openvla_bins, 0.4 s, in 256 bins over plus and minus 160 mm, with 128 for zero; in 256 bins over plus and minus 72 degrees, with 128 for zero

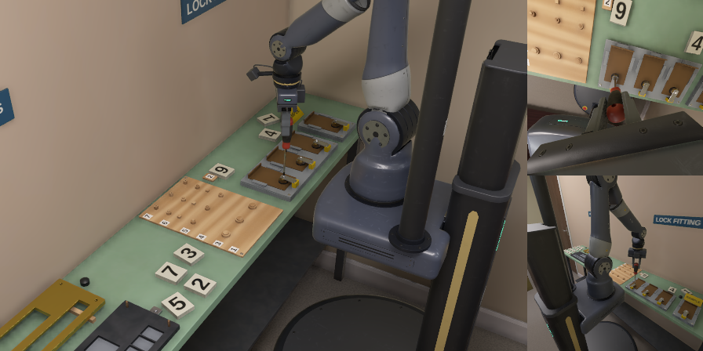R 54 -121 1647, -1 83 56, -2 -56 83, 26. Base. Camera 1008, 2 -82 -57

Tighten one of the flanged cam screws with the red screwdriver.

128 128 128 127 129 129 39 128 128 128
